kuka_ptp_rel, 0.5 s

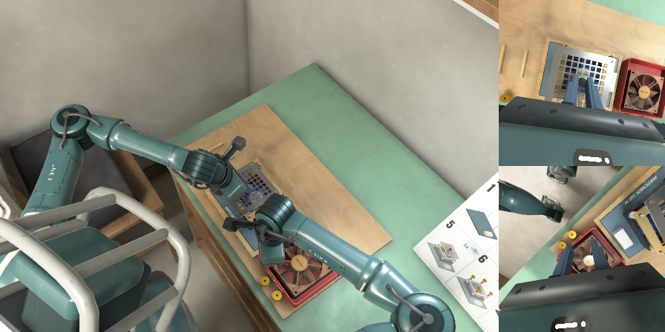R joints 100 40 -94 123 -79 84 -44, 345 -102 933, -5 8 -100, 81 59 1, 33. L joints 94 31 -93 114 -113 72 63, 478 31 937, 46 -22 -86, -42 -91 1, 14. Torso joints 331. Base. Camera 39 -272 1854, 45 30 -84, 51 -86 -3

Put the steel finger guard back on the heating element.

R: PTP_REL {A1 -5.25, A2 0.30, A3 -5.04, A4 6.13, A5 -11.69, A6 -1.26, A7 -19.68}
L: GRIP(0.0)
